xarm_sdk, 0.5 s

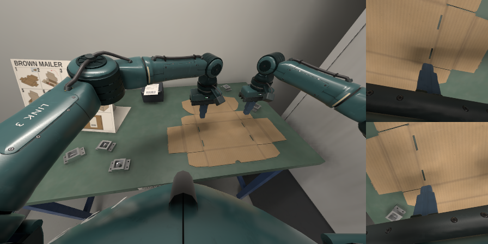R 531 -289 82, 0 0 -100, -14 99 0, 0. L 503 -84 87, 0 0 -100, -14 99 0, 0. Base. Head 0 46. Camera 110 0 446, 70 0 -72, 0 -100 0
right.set_servo_cartesian([531.5, -288.9, 82.3, 179.9, 0.1, -172.1])
right.set_gripper_position(0)
left.set_servo_cartesian([502.9, -83.8, 86.8, 180.0, 0.0, -171.8])
left.set_gripper_position(0)
base.move(0.0, 0.0, 0.0)
head.move(0.1, 45.7)

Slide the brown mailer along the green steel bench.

right.set_servo_cartesian([521.3, -290.9, 31.8, 179.4, 0.2, -172.6])
right.set_gripper_position(1)
left.set_servo_cartesian([497.8, -83.3, 28.4, 180.0, 0.1, -171.8])
left.set_gripper_position(3)
